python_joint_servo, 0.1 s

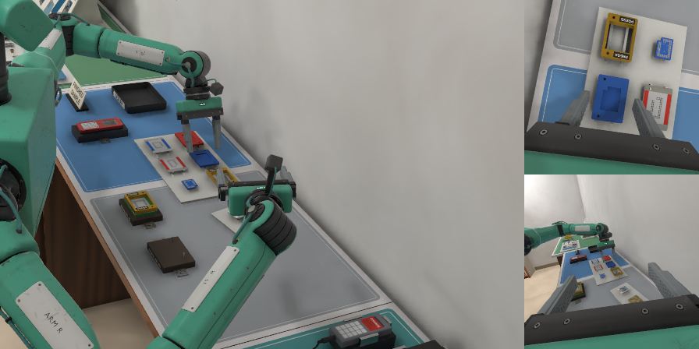R joints 54 41 -38 108 -51 55 -51, 544 -67 262, -7 100 -7, 100 7 5, 110. L joints -18 88 15 112 -74 71 -49, 472 451 49, 15 -39 -91, -92 -38 1, 67. Torso joints 528. Base. Camera 393 -1410 1021, 11 87 -49, 99 -8 8
right.servo_j([0.935, 0.718, -0.667, 1.884, -0.896, 0.966, -0.892])
right.gripper.move(0.110)
left.servo_j([-0.321, 1.541, 0.268, 1.959, -1.289, 1.239, -0.859])
left.gripper.move(0.067)
torso.move(0.528)
base.move(0.000, 0.000, 0.000)

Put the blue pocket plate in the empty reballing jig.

left.servo_j([-0.345, 1.587, 0.234, 1.988, -1.354, 1.184, -0.823])
